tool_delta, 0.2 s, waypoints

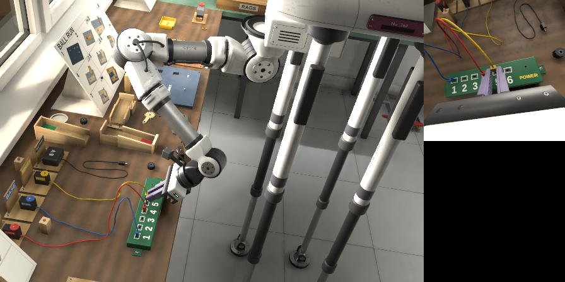R -59 974 874, -70 71 7, 10 1 99, 11. Base. Camera 1764, 8 65 76, 99 -12 0

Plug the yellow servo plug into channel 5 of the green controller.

R497500502500500500489 B500500500
